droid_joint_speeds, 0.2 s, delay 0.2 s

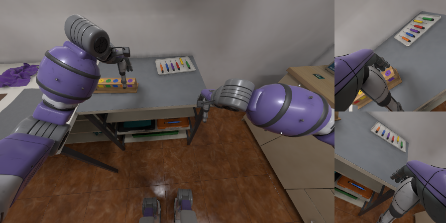R joints 77 55 -69 130 -147 82 -109, 457 -158 915, 0 0 -100, 100 0 0, 96, tips 15 -12 123, 21 106 124, 4 106 125, -13 107 122. L joints 70 30 -28 108 31 -100 33, 564 176 1008, 0 0 -100, -100 0 0, 96, tips 15 12 123, 21 -106 124, 4 -106 125, -12 -107 122. Torso joints 445. Base. Head 0 54. Camera 153 0 1319, 58 0 -81, 0 -100 0

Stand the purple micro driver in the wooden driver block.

[0.00, 0.00, 0.00, -0.06, 0.02, -0.04, -0.03, 0.00, 0.000, 0.000, 0.000, 0.000, 0.000, 0.000, 0.000, 0.000, 0.000, 0.000, 0.000, 0.000, 0.02, -0.03, -0.03, -0.07, -0.02, 0.02, -0.02, 0.00, 0.000, 0.000, 0.000, 0.000, 0.000, 0.000, 0.000, 0.000, 0.000, 0.000, 0.000, 0.000, 0.000, 0.076, -0.015, 0.00, 0.00, 0.00]
